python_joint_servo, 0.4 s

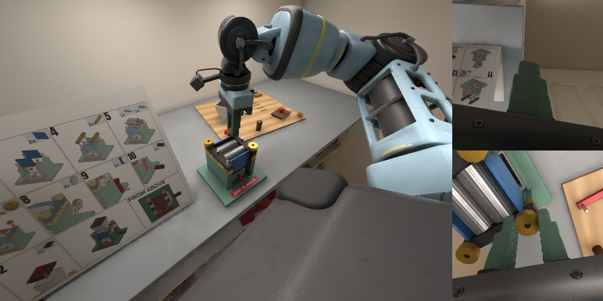R joints 148 62 -100 115 -72 97 -14, 441 -304 131, 0 0 -100, 92 -38 0, 23. L joints 166 69 -98 113 120 -115 34, 374 362 247, 0 0 -100, 26 97 0, 0. Torso joints 360. Base. Head -42 44. Camera 191 -55 385, 54 -48 -69, -67 -75 0
right.servo_j([2.576, 1.079, -1.743, 2.013, -1.263, 1.698, -0.242])
right.gripper.move(0.023)
left.servo_j([2.890, 1.207, -1.703, 1.971, 2.097, -2.007, 0.602])
left.gripper.move(0.000)
torso.move(0.360)
base.move(0.000, 0.000, 0.000)
head.move(-0.730, 0.767)

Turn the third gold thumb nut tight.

right.servo_j([2.624, 1.075, -1.802, 2.015, -1.251, 1.673, 0.666])
right.gripper.move(0.000)
